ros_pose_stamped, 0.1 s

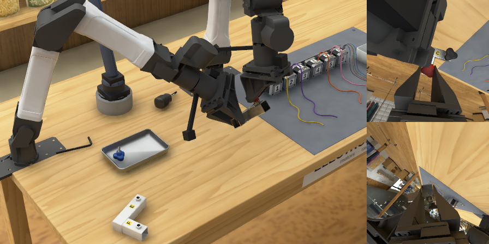R 353 135 98, 41 70 -58, -69 -18 -71, 25. L 349 183 153, 25 -2 -97, -28 95 -10, 28. Camera 1216 -700 986, -63 49 -60, 60 80 2
right_pose: {position: {x: 0.3529, y: 0.1349, z: 0.0982}, orientation: {x: -0.767, y: 0.448, z: -0.001, w: 0.459}}
right_gripper: {position: 0.0246}
left_pose: {position: {x: 0.3492, y: 0.1831, z: 0.1529}, orientation: {x: -0.148, y: 0.981, z: -0.031, w: 0.125}}
left_gripper: {position: 0.0277}

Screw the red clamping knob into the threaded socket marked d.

right_pose: {position: {x: 0.3532, y: 0.1347, z: 0.0982}, orientation: {x: -0.766, y: 0.449, z: -0.002, w: 0.459}}
right_gripper: {position: 0.0146}
left_pose: {position: {x: 0.3493, y: 0.1839, z: 0.1527}, orientation: {x: -0.056, y: 0.991, z: 0.039, w: 0.117}}
left_gripper: {position: 0.0397}
